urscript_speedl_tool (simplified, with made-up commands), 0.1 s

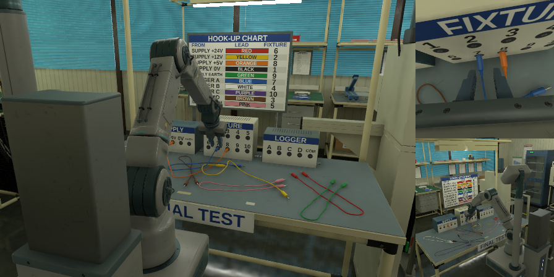R 40 389 1257, 18 87 46, 93 0 -37, 28. Base. Camera 466, 0 28 96, 100 0 0

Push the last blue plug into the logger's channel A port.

speedl(in_tool([-0.025, 0.108, -0.025, -0.62, 0.00, 1.11]), a=5)
rq_move(190)
set_base([0.000, 0.000, 0.00])
